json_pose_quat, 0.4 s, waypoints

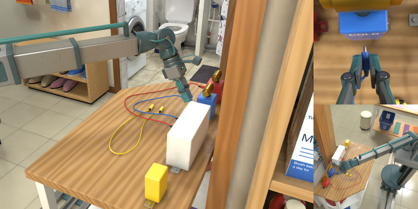R 676 590 58, 46 -1 -89, -1 -100 0, 11. Base. Camera 946 -308 575, -34 79 -51, 91 41 2
{"arm": {"position": [0.676, 0.590, 0.058], "rotation": [0.002, 0.972, -0.004, 0.236], "gripper": 0.011}, "base": [0.000, 0.000, 0.000]}

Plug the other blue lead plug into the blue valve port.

{"arm": {"position": [0.683, 0.590, 0.057], "rotation": [0.002, 0.972, -0.003, 0.237], "gripper": 0.000}, "base": [0.000, 0.000, -0.001]}
